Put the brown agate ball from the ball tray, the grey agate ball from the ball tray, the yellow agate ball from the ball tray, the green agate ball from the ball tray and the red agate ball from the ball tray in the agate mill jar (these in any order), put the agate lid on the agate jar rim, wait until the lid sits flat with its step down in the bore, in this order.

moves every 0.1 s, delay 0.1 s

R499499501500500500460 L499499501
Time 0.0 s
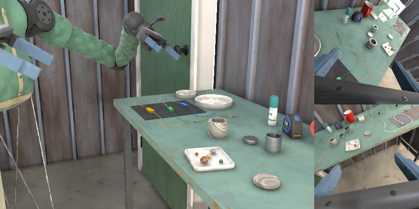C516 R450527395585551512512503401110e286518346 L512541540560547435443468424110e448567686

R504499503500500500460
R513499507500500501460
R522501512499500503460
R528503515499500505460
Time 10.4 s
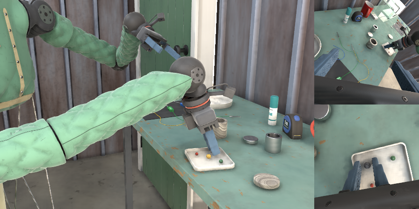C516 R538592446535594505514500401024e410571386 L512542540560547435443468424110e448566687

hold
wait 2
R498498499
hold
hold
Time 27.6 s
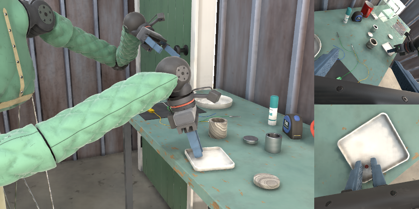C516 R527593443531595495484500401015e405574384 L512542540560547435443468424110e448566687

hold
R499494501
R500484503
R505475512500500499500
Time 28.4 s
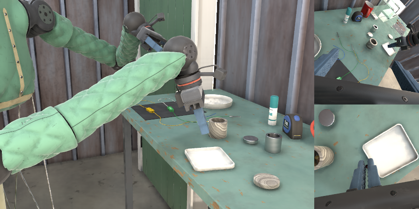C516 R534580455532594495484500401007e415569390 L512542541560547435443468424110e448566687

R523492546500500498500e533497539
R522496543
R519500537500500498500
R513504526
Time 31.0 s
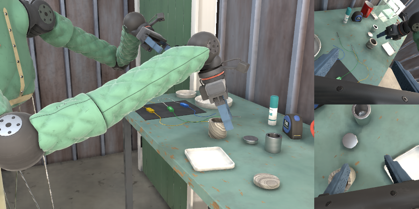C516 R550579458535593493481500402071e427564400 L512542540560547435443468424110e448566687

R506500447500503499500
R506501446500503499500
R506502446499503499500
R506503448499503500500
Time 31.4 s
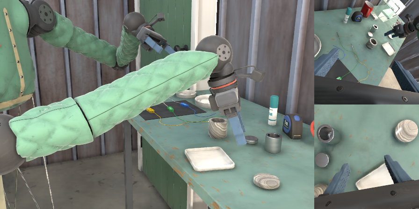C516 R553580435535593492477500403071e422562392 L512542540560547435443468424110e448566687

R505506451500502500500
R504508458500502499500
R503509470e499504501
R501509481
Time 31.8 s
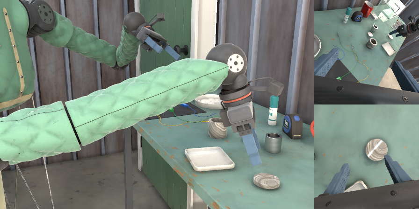C516 R556583415535593490473500404071e418560387 L512542540560547435443468424110e448566687

R500507490
hold
hold
hold
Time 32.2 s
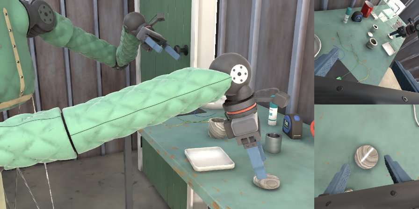C516 R557586409535593490473500404071e417561386 L512542540560547435443468424110e448566687

R502505499
R505511498
R505513498
R504512498
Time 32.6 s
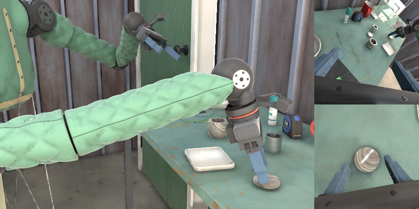C516 R558589409535593490473500404071e417562387 L512542540560547435443468424110e448566687

R503509498
R501505499
R500501500
hold
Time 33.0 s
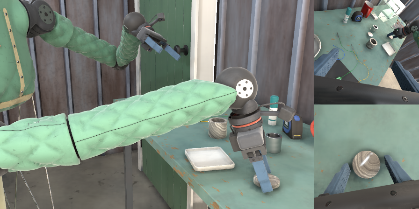C516 R560593408535593490473500404071e418563389 L512542540560547435443468424110e448566687

hold
hold
R498498500500500500476
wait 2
R499499499
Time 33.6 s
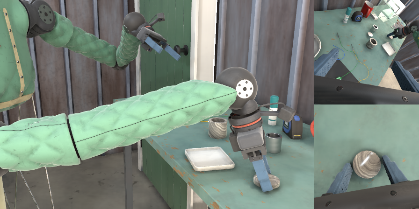C516 R560593408535593490473500404054e418563389 L512542540560547435443468424110e448566687

hold
R499499500500500500493
R499494501
R498484503
R496474512
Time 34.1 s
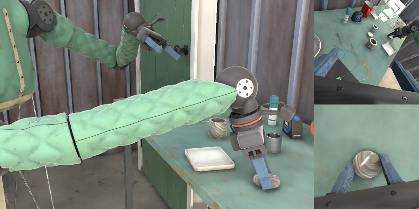C516 R560592409535593490473500404054e418563389 L512542540560547435443468424110e448566687

R494467525
R491468536
R490473544
R490481547
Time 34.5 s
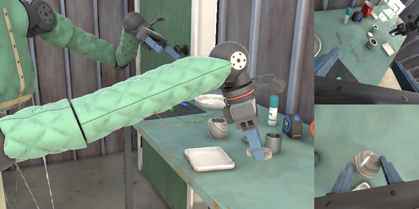C516 R558580421535593490473499404054e420560389 L512542540560547435443468424110e448566687

R489485549
R489488551e514506521 L499498500
R489491551
R488494550
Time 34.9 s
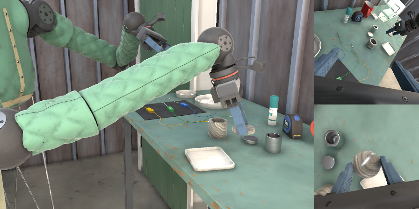C516 R554574442535593490473500404054e425560394 L512542541560547435443468424110e448566687

R488497551
R489499550
R489502551
R489505547
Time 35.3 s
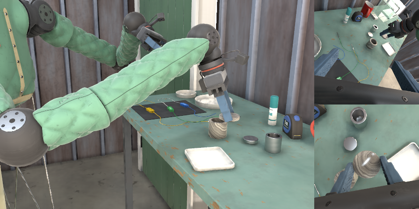C516 R549574464535593489473499404054e429563402 L512542541560547435443468424110e448566687

R490507539e511500516
R493509528e509494509
R495509516e506496506
R497507507501500500500 L498498499
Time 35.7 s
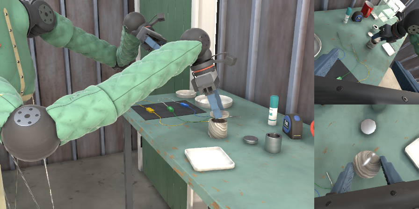C516 R546578479535593489473499404054e433563408 L512542541560547435443468424110e449566687

hold
hold
hold
R498498500
hold
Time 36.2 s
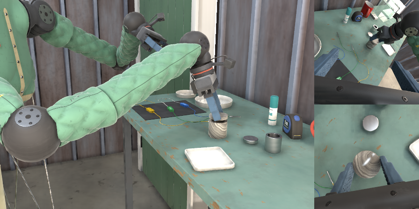C516 R546579480535593490473500404054e433563408 L512542541560547435443468424110e449566687

hold
R499501499
R499504499
R498505500
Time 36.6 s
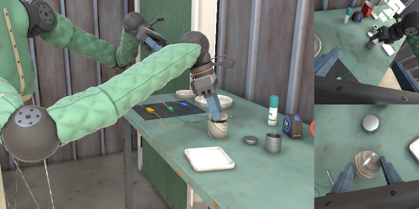C516 R546580480535593490473500404054e433563408 L512542541560547435443468424110e449566687

R498503500
hold
R499500499
hold
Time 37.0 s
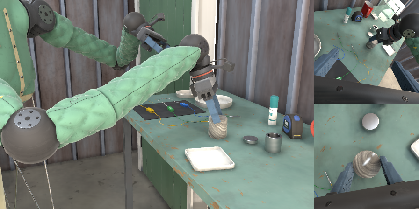C516 R546582480535593490473500404054e433564408 L512541540560547435443468424110e449566687

hold
R499498499
hold
hold
R498498500
R498499500500500500517
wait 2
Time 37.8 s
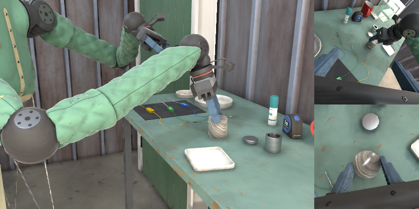C516 R546582480535593490473500404060e433564408 L512542540560547435443468424110e449566687

hold
hold
R497492500
R493485501
R487474503
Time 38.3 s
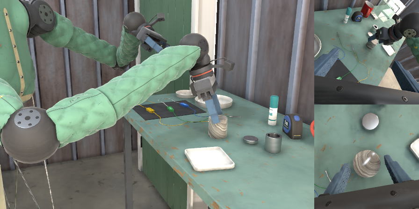C516 R545580481535593490473500404071e433564408 L512542540560547435443468424110e449566687

R482464504e505484496
R479458505e506470489
R477459506e506465487
R479465506e505465487
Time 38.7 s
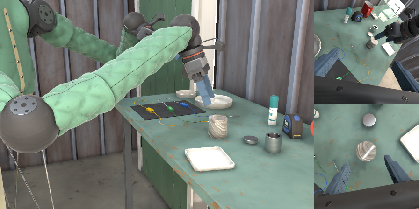C516 R538566483535593490473500404071e434556404 L512541541560547435443468424110e449566687

R483475504e504474492
R490486502e503488498
hold
hold
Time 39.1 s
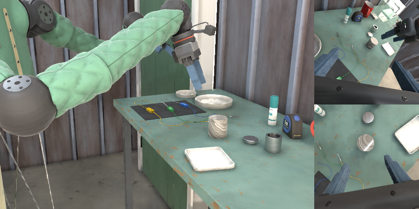C516 R533557484535593490473500404071e435545399 L512542541560547435443468424110e449566687

hold
hold
hold
hold
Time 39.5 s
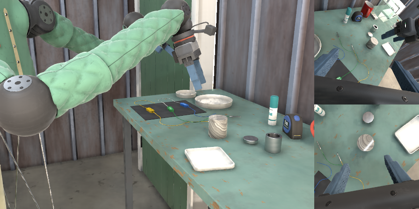C516 R533557484535593490473500404071e435545399 L512542540560547435443468424110e449566687

hold
hold
hold
hold
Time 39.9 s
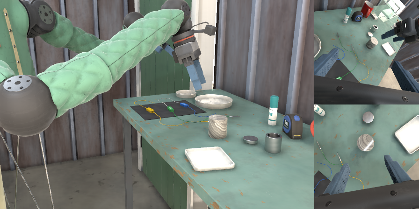C516 R533557484535593490473500404071e435545399 L512542540560547435443468424110e449566687

hold
hold
hold
hold
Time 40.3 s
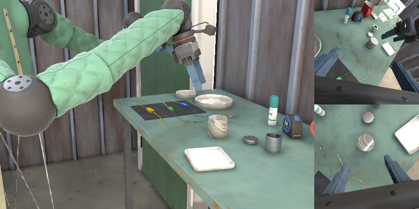C516 R533557484535593490473500404071e435545399 L512542540560547435443468424110e449566687

hold
hold
hold
hold
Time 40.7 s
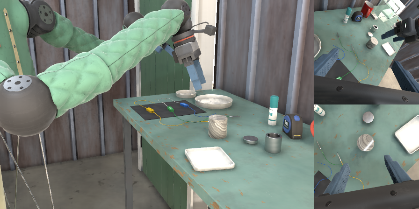C516 R533557484535593490473500404071e435545399 L512542540560547435443468424110e449566687

done
